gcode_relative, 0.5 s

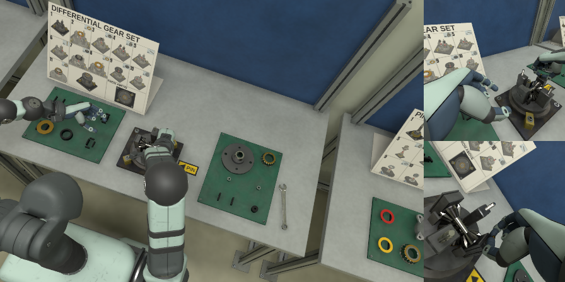R 494 -43 975, 9 1 -100, 98 18 9, 0, tips 15 30 90, 16 44 92, 6 38 54, -8 36 48. L 455 164 1043, -13 -73 -67, -98 18 0, 22, tips 12 -15 104, 13 -63 105, 5 -37 62, -8 -34 56. Base. Camera 33 -221 2039, 45 2 -89, 31 -94 13

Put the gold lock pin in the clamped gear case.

T1 G91 G1 X-0.1 Y0.0 Z-1.8 A0.0 B0.0 C0.0 S0.5
T1 M100 (thumb) -0.8 -5.5 1.9
T1 M100 (index) -0.1 2.7 1.6
